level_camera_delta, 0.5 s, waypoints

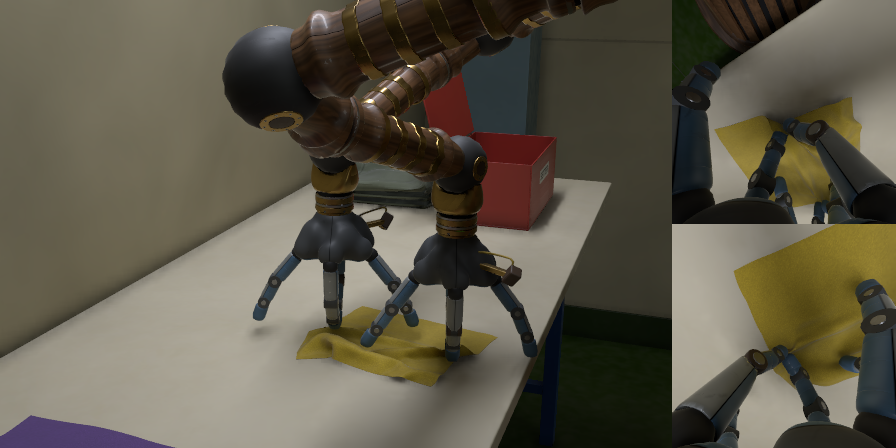R -6 560 1338, 0 100 0, -11 0 -99, 0, tips 0 -6 180, 124 0 173, 1 9 177, -124 0 173. L 173 568 1245, 0 100 1, -11 1 -99, 0, tips 0 12 181, 116 0 177, 0 -6 182, -129 0 171. Base. Camera 589, 0 29 96, 100 1 0

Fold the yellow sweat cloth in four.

R500507499500500500550t500471499i522500484m499525503r478500485 L500503499499500500500t500472482i500500500m500537474r499500500 B500500500
